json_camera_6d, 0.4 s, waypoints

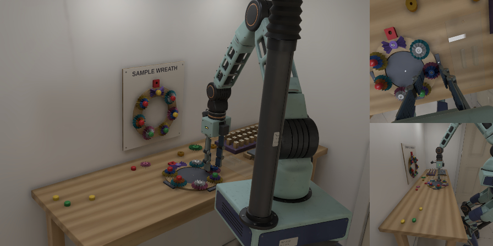R 105 150 1528, -5 94 34, 76 -19 63, 47. Base. Camera 1490, 5 -94 -35
{"arm": {"position": [0.105, 0.150, 1.528], "rotation": [-0.652, -0.290, 0.701, 0.757, -0.190, 0.625], "gripper": 0.047}, "base": [0.000, 0.000, 0.000]}

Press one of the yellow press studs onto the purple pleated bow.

{"arm": {"position": [0.104, 0.136, 1.522], "rotation": [-0.651, -0.291, 0.701, 0.757, -0.192, 0.624], "gripper": 0.047}, "base": [0.000, 0.000, 0.000]}
